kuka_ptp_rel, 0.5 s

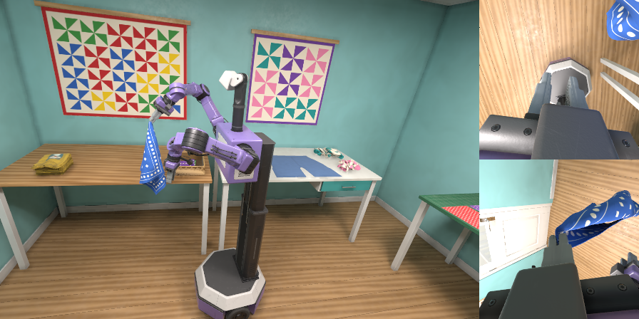R joints 156 39 64 111 74 96 -67, 490 -147 542, 63 -11 -77, -76 -25 -60, 2. L joints 120 18 64 115 81 71 -135, 410 -7 241, 16 -8 -98, -42 -91 0, 24. Torso joints 833. Base. Camera 445 1171 881, -32 -86 -39, -95 30 9

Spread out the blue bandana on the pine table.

R: PTP_REL {A1 0.06, A2 0.00, A3 0.03, A4 0.05, A5 0.01, A6 0.04, A7 0.03}
R: GRIP(0.5)
L: PTP_REL {A1 0.04, A2 0.04, A3 0.01, A4 0.10, A5 -0.02, A6 -0.01, A7 0.07}
SET_base({forward 56.8, left 0.3, turn_left 0.50})
